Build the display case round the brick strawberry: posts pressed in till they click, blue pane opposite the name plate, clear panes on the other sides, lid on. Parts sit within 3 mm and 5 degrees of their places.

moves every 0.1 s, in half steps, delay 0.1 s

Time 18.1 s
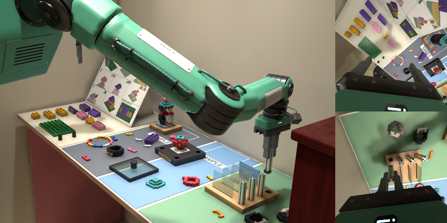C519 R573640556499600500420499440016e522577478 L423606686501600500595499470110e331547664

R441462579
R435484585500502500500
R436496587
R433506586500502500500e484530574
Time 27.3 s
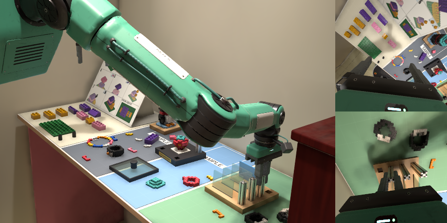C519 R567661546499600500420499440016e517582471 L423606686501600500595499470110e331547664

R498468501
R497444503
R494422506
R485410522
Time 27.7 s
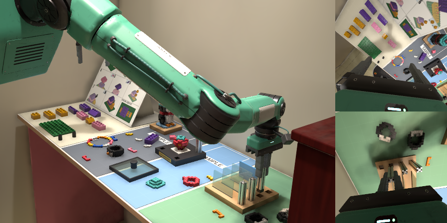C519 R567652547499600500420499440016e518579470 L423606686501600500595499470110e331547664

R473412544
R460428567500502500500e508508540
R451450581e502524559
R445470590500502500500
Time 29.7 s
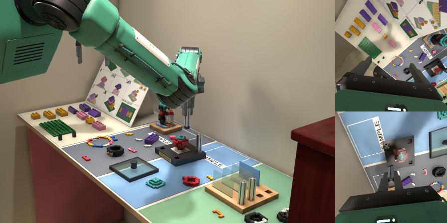C519 R514641638500600500417500444016e501586543 L423606687501600500595499470110e331547664

R490548512
R495540504
R499530498
R499518498
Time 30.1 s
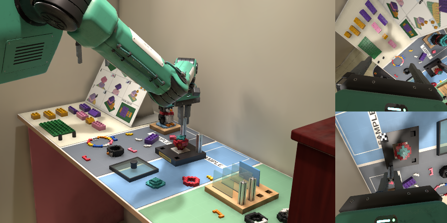C519 R512651641500600500416500445016e495586549 L423606687501600500595499470110e331547664

hold
R499500496
hold
hold
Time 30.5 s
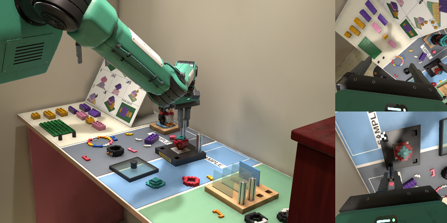C519 R512653641500600500416500445016e495587550 L423606687501600500595499470110e331547664

R499496498
hold
R499496498
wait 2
R502504495
R506514492
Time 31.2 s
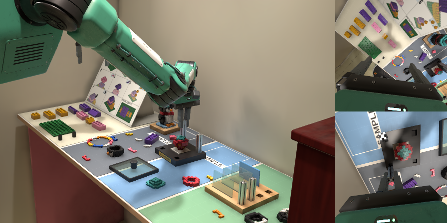C519 R512653641500600500417500445016e495587550 L423606687501600500595499470110e331547664

R504518492
R500518494
R499520496
R501524496
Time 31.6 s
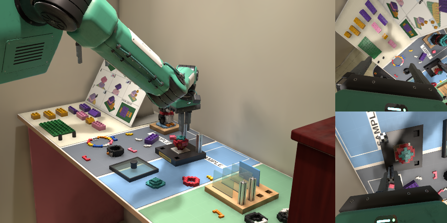C519 R513658641500600500417500445016e494587550 L423606687501600500595499470110e331547664

R501522497
R501526496
hold
R501526496501500502500
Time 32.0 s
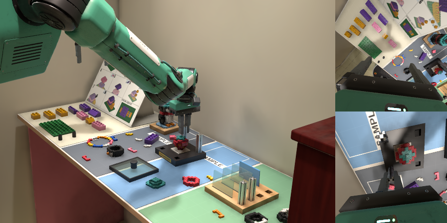C519 R513659641500600500417500445016e493587551 L422606686501600500595499470110e331547664

R500518494
R500508494
R500500494
R501492496
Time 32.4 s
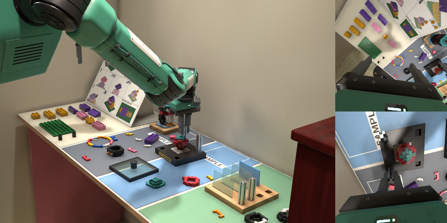C519 R513659641500600500417500445016e493587551 L423607687501600500595499470110e332547664

R501490496
hold
hold
hold
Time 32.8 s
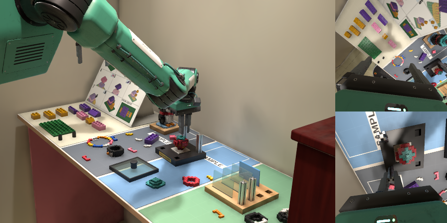C519 R513659641499600501416500445016e494588549 L423607687501600500595499470110e331547664

R499496496
R499500496498498501515
hold
R499498496500500500500
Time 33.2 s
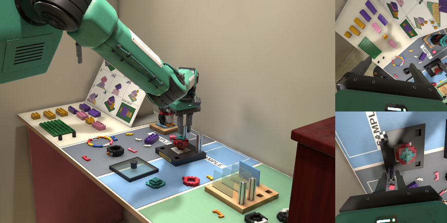C519 R513659641499600500417499445031e494587550 L423606687501600500595499470110e331547664

hold
R501496496
R501480497e498498505
R501460496e504496501
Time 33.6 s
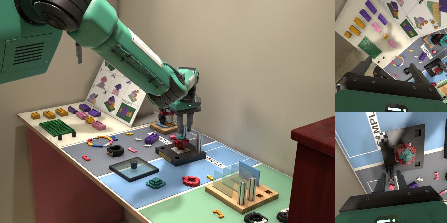C519 R513658641499600500417500445031e494587550 L423606687501600500595499470110e331547664

R500436489e516494492
R509422478
R525438446
R539466414500498500500
